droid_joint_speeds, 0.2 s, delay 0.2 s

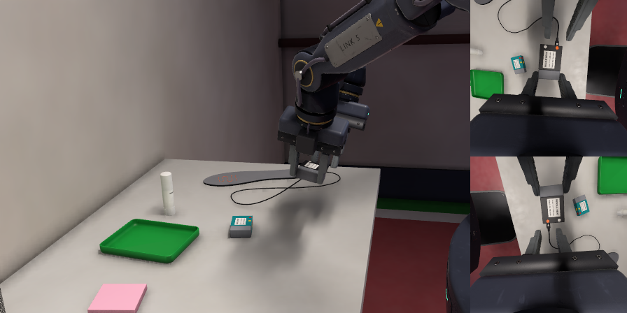R joints 15 15 38 114 -20 45 -59, 415 -88 903, 21 32 -93, 98 -1 21, 30. L joints -31 21 -3 107 -7 43 119, 428 1 907, 19 -33 -92, -98 1 -21, 41. Torso joints 386. Camera 197 892 1241, 37 -88 -31, -93 -37 -6

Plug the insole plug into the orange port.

[0.42, -0.47, -0.02, -0.06, 0.54, 0.35, -0.76, 0.73, 0.00, 0.05, -0.04, -0.06, -0.01, 0.00, 0.05, 0.72, 0.000]
